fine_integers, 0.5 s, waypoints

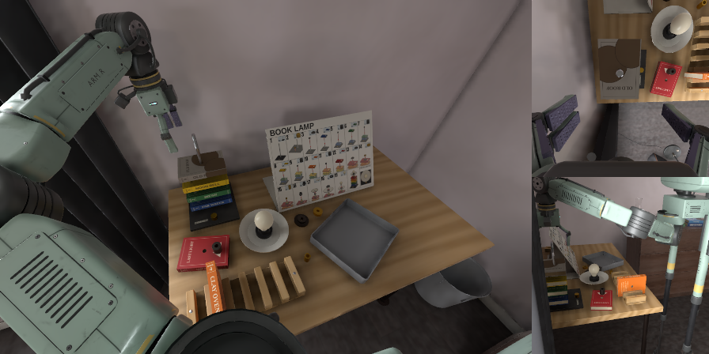R 782 49 298, -1 -9 -100, -100 4 1, 120. Base. Head -20 44. Camera 234 -27 623, 68 -24 -70, -33 -94 0
78203,4890,29765,21272,-22123,864,11999,0,0,0,-3404,7695

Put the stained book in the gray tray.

78278,5001,29120,21361,-22159,918,12000,-12,8,-1,-3403,7683
